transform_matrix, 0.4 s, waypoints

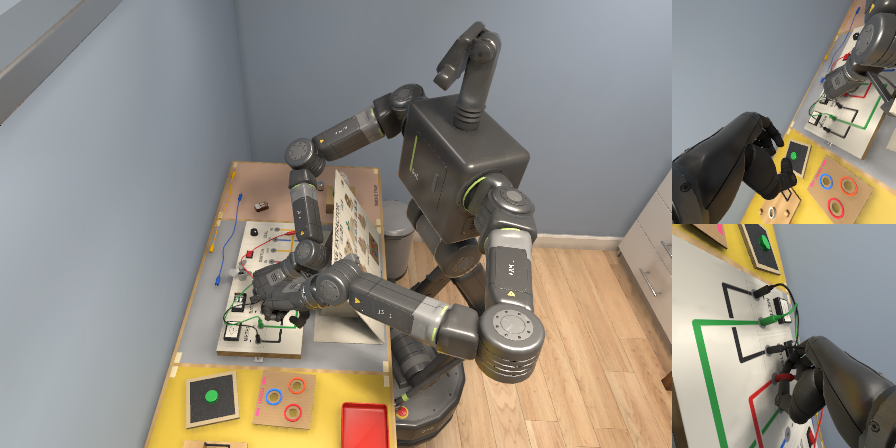R 491 -42 36, 17 -42 -89, 97 25 7, 1, tips 16 35 105, 18 57 109, 7 45 63, -10 43 56, -22 42 51. L 485 196 251, 19 8 -98, -65 76 -7, 9, tips 18 -30 106, 18 -64 108, 6 -44 74, -10 -40 66, -21 -39 59. Base. Camera 599 761 1118, -26 -66 -70, -94 33 4
right matrix: -0.193 0.966 0.171 0.491 0.875 0.248 -0.415 -0.042 -0.444 0.069 -0.894 0.036; gripper: 0.001; thumb: 0.016 0.035 0.105; index: 0.018 0.057 0.109; middle: 0.007 0.045 0.063; ring: -0.010 0.043 0.056; little: -0.022 0.042 0.051
left matrix: -0.738 -0.648 0.189 0.485 -0.647 0.759 0.076 0.196 -0.193 -0.066 -0.979 0.251; gripper: 0.009; thumb: 0.018 -0.030 0.106; index: 0.018 -0.064 0.108; middle: 0.006 -0.044 0.074; ring: -0.010 -0.040 0.066; little: -0.021 -0.039 0.059
base: 0.000 0.000 0.000

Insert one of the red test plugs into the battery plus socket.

right matrix: -0.193 0.967 0.167 0.490 0.874 0.247 -0.418 -0.045 -0.446 0.065 -0.893 0.023; gripper: 0.000; thumb: 0.021 0.058 0.091; index: 0.024 0.034 0.091
left matrix: -0.738 -0.648 0.188 0.485 -0.647 0.759 0.078 0.196 -0.193 -0.064 -0.979 0.251; thumb: 0.018 -0.028 0.107; index: 0.017 -0.064 0.108; middle: 0.006 -0.044 0.075; little: -0.021 -0.039 0.060
base: 0.000 0.000 0.001
